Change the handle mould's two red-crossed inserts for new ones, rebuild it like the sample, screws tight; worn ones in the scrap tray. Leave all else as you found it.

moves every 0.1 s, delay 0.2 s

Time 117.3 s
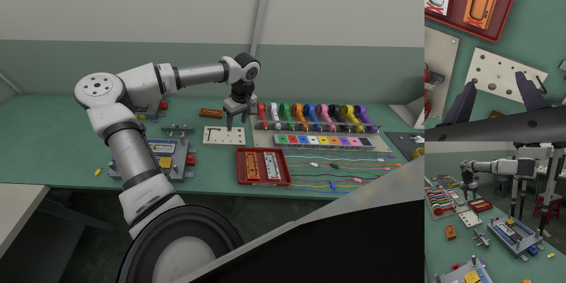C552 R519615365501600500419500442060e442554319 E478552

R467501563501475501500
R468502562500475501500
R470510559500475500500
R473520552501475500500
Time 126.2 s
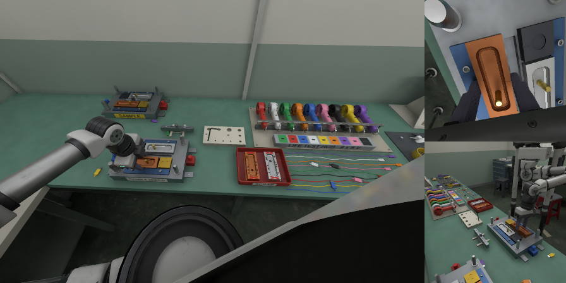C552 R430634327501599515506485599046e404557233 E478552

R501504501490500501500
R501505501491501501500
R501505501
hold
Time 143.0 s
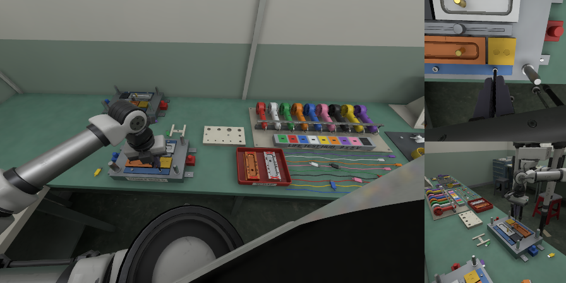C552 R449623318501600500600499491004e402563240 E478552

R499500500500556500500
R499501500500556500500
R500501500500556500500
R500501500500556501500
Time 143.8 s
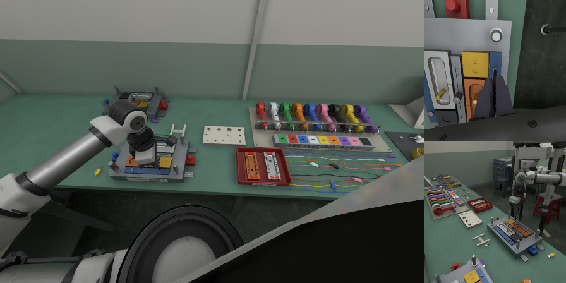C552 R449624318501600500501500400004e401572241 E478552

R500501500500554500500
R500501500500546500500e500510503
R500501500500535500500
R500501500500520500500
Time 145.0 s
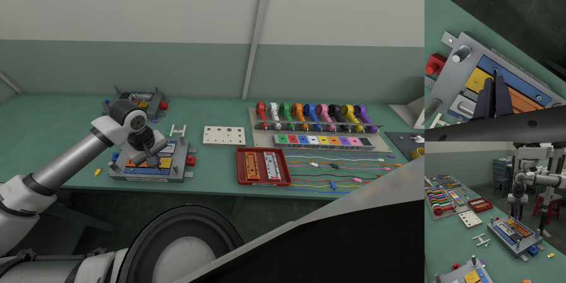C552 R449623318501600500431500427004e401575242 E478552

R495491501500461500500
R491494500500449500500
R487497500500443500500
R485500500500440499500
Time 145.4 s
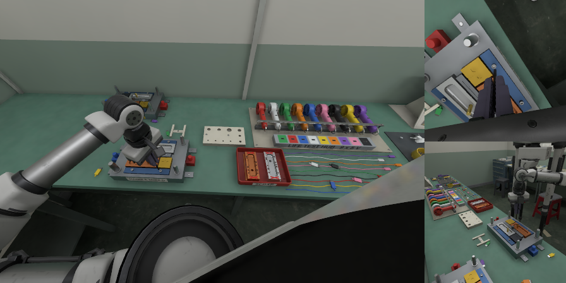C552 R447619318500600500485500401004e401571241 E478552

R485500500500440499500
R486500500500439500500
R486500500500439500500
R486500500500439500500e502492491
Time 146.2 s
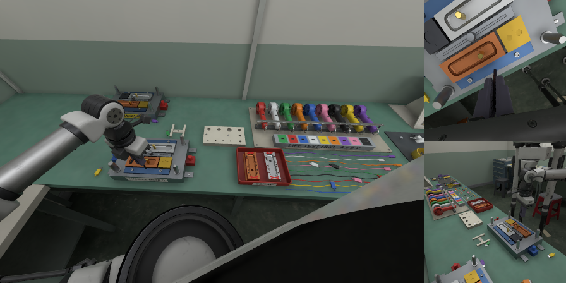C552 R436619318501600501599500487004e403562233 E478552

R486500500500439500500
R486499501500440500500
R486499501500440500500
R486500501500439500500
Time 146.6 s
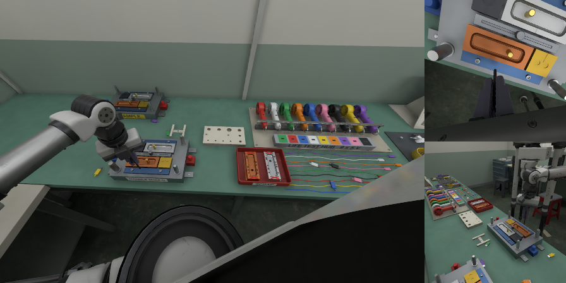C552 R429619319500600501568500573004e405555231 E478552

R486500501500439500500
R487501502500441500500e503489500
R488502501500445500500
R492504501500456500500
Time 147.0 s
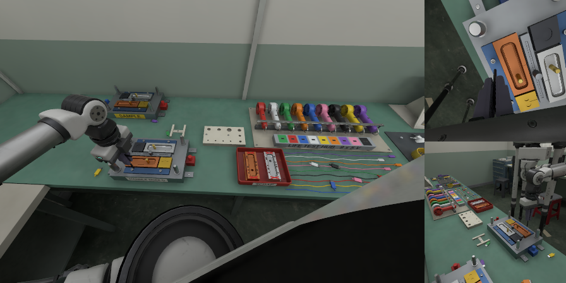C552 R424620319500600500492500600004e407550231 E478552

R496505501500469500500
R500503501500484500500
R500501500500494500500
hold
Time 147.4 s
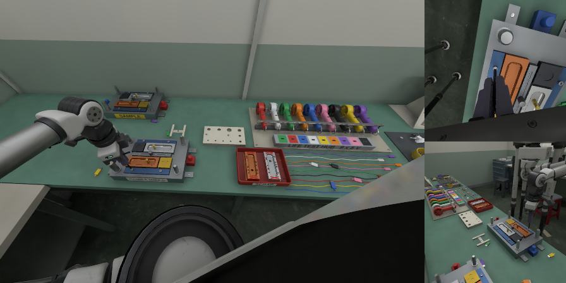C552 R422621320500600500455500590004e407547231 E478552

hold
R500503500
R500505500500500499500
R500505500
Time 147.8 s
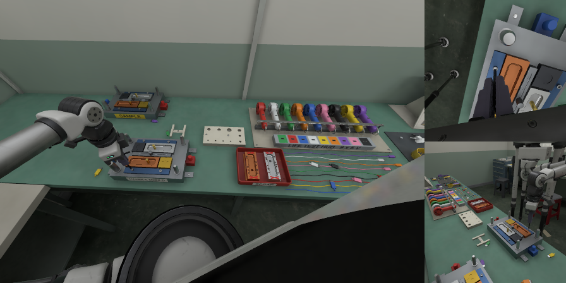C552 R422622319500600500455500589004e407547231 E478552

R500504500
R500504500
R501504500
hold
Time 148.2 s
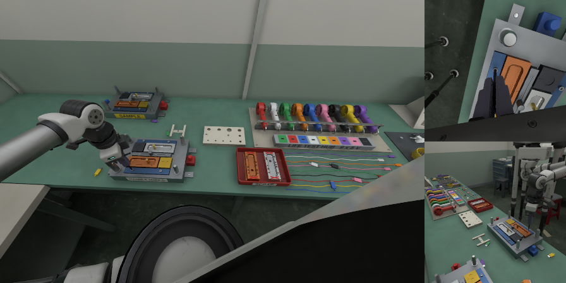C552 R422623320501600500455500589004e407548231 E478552

hold
R500500499499522500500
R500500499499543500500
R500500499500555500500
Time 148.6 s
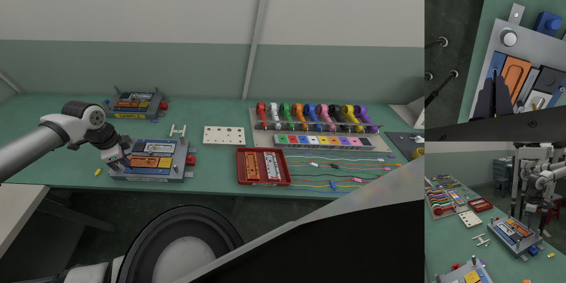C552 R422624319500600500464500593004e407549231 E478552

R500500499500556500500
R500500499500556500500
R499500499500556500500e496517497
R499500499500556500500
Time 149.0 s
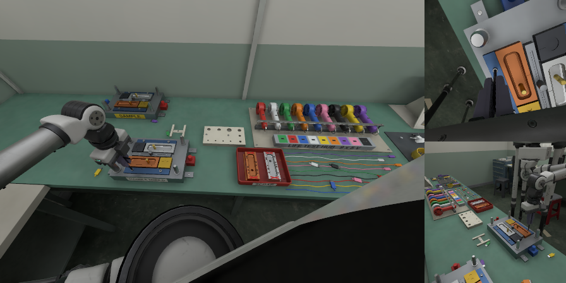C552 R422624319500600500539500592004e405554231 E478552

R499500499500555500500
R499500499500555500500
R499500499500556500500
R499500499500556500500
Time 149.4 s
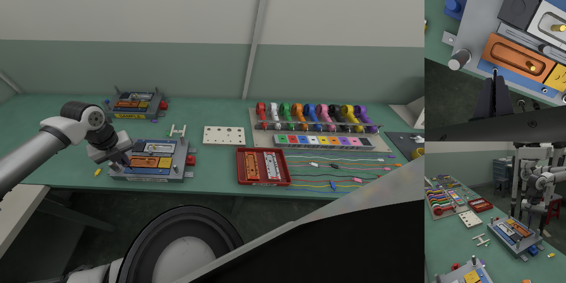C552 R422624319501600501592499539004e404560230 E478552

R499500499500556501500
R500500500499556501500
R500500500499556501500
R499500500499556500500
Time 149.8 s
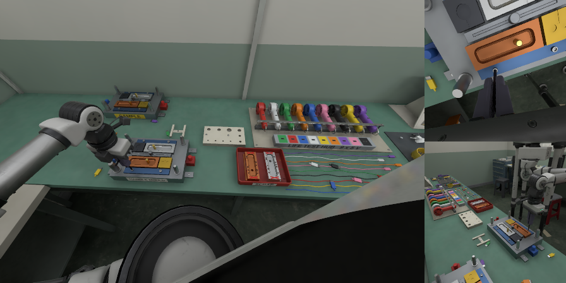C552 R422624319501600501593500462004e404564230 E478552

R499500499500556500500
R500500499500556500500e499511501
R500500500500556500500
R500500500500556500500
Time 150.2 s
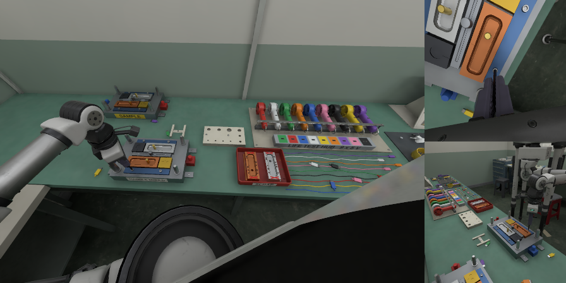C552 R422623319501600501539500408004e403567230 E478552

R500500500500556500500
R500500500500556500500
R500500500500554500500
R501500499500546500500
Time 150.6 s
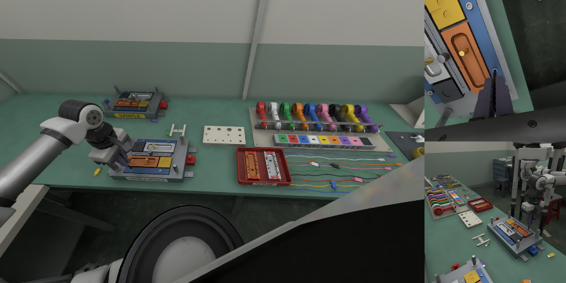C552 R422623320501600500463501407004e403570231 E478552

R501500499500535501500
R500500499499520500500
R500500499499508500500
hold
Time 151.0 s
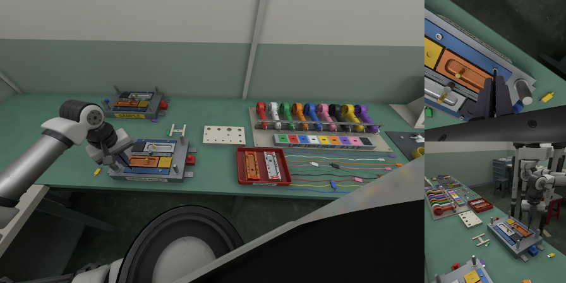C552 R422623320501600500423501436004e403572231 E478552

hold
R500498499499496500500
R500495499499491500500
R500490499499484500500
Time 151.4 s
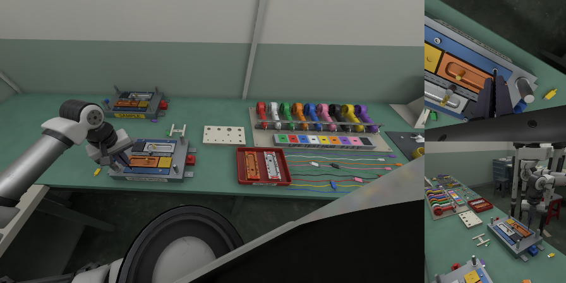C552 R422623320501600500424501435004e403572231 E478552

R500488501499477500500
R500491507500464500500
R500495512500452500500
R500498515500444500500
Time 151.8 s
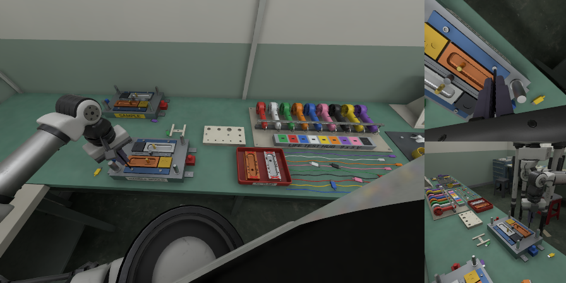C552 R422619321501600499448500415004e403568233 E478552

R501499516500442500500
R501500517500441500500e499492516
R501500517500441500500e499494516
R501500517500440500500e500491516
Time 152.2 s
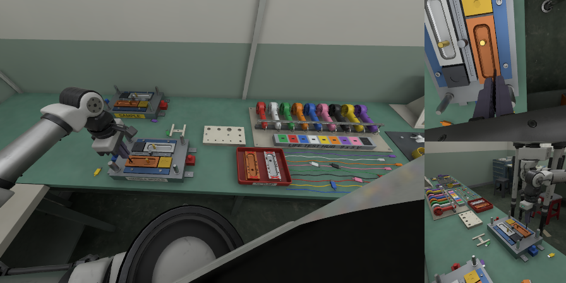C552 R422619327501600500524499403004e402564238 E478552

R501500517500440500500e501489516
R501499517500440500500
R501500517500441500500
R501500518500441500500
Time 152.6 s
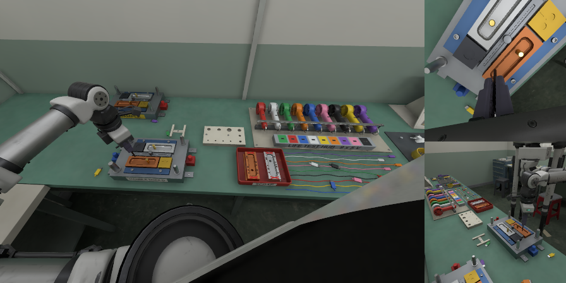C552 R422619335501600500592499462004e403560245 E478552

R502500518500440500500
R502499518500440500500
R502500517500440500500
R502500518500441500500
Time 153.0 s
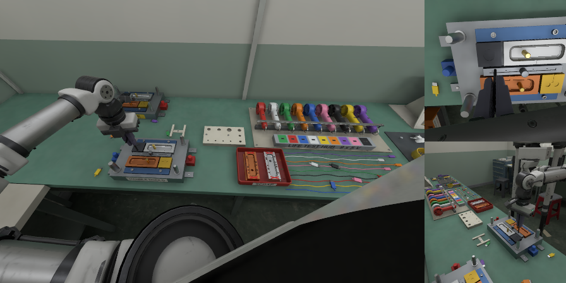C552 R423619341501600500594499533004e404555252 E478552

R501500518499440500500
R501499519499440500500
R502500518500441500500
R501500517500443500500e506492517
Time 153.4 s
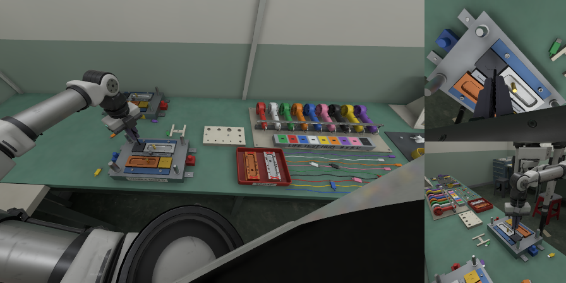C552 R423619348501600500539500592004e406550260 E478552

R501501515500446500500e505494515
R501504511500457500500
R500505506500471500500
R500504501500485500500
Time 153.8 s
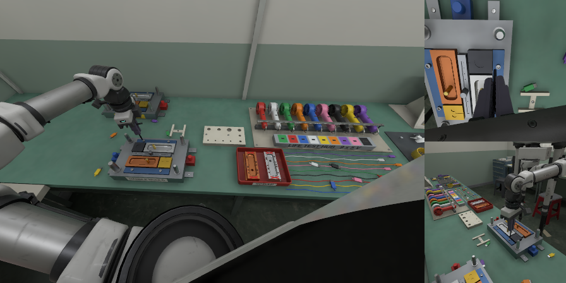C552 R424620354500600500468500595004e408547266 E478552

hold
R500500500500499500500
R500500500
hold
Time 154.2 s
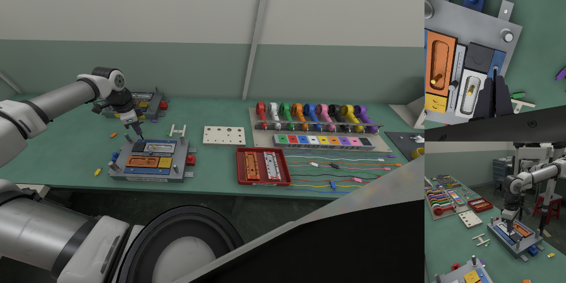C552 R424621355501600500455500589004e408546267 E478552

hold
R500502500
R499505501
R499506501
R500505500
R500504500
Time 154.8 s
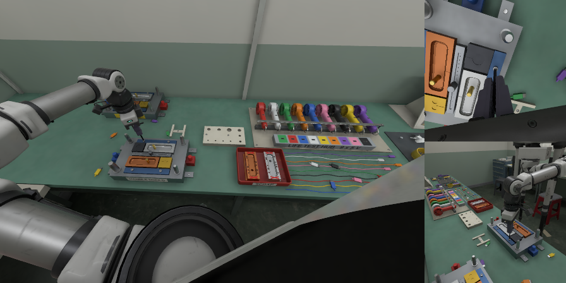C552 R424623355501600500455500589004e408547267 E478552

R500503500
hold
hold
R500500500500521501500
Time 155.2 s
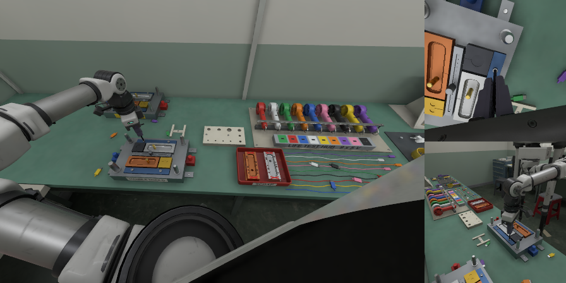C552 R424624355500600500455500589004e408548267 E478552

R500500499500543500500
R500500499500555500500
R500500499500555500500
R500500499500556500500
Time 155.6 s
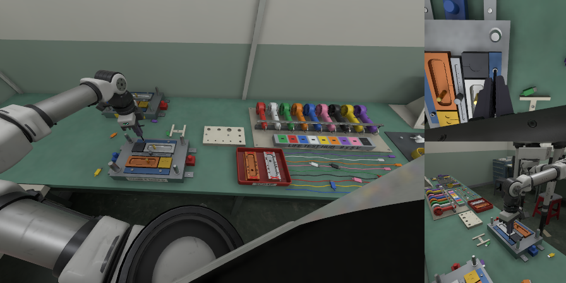C552 R424624355500600500511500599004e407550267 E478552

R500500499500556500500
R499500499500556500500
R499500499500556500500
R499500500500556500500
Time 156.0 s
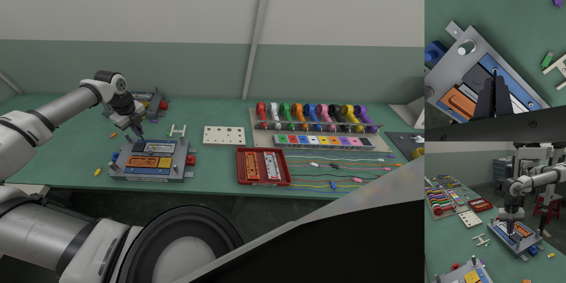C552 R424624354500600500571500570004e406555266 E478552

R499500500500555500500
R499500500500555500500
R499500500500556500500
R500500500500556501500
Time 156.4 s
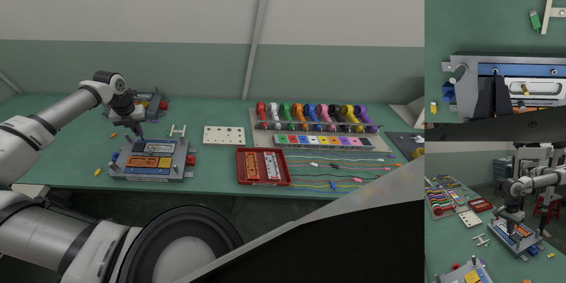C552 R423624355501600500600499501004e405559266 E478552

R500500500500556501500
R500500500500556500500
R500500500500556500500
R500500500500556500500
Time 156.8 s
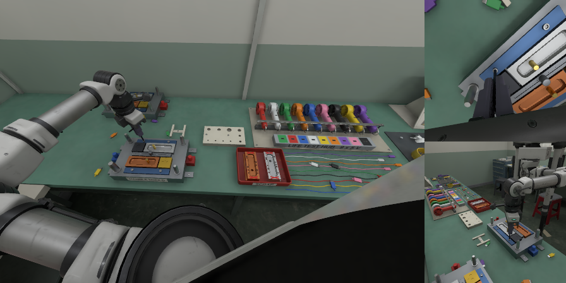C552 R423624355501600500564500423004e404562266 E478552

R500500500500556500500
R500500500500556500500
R500500500500556500500
R500501500500556500500
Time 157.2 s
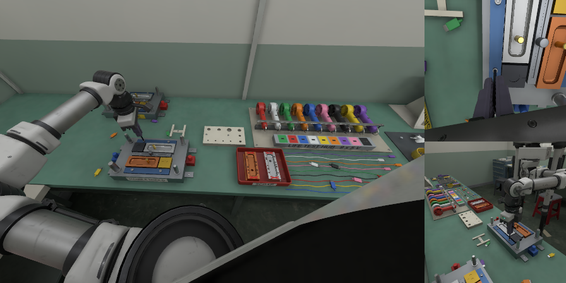C552 R423624355501600500492500400004e404564266 E478552

R500501500500554500500
R500501500500546500500
R501501500500535500500
R501501500499520500500
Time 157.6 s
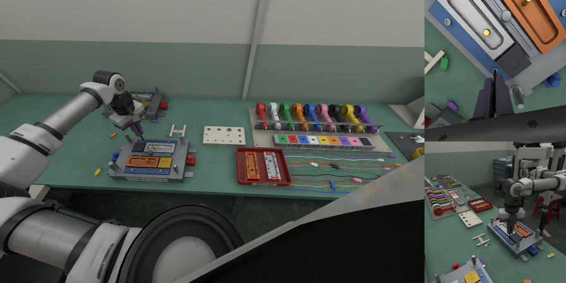C552 R423624355501600500435501424004e404567266 E478552

hold
R500500499
R500500499500500500500
hold
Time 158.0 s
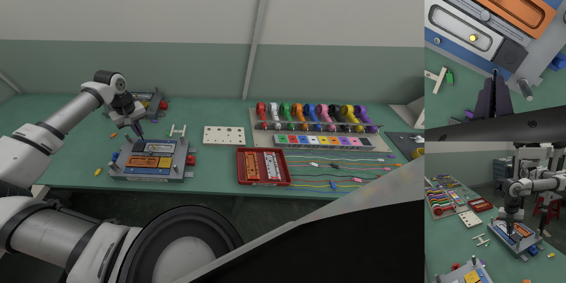C552 R423624355500600500423500437004e404567267 E478552

hold
R500497499499497500500
R500493499499493500500
R500489499500484500500
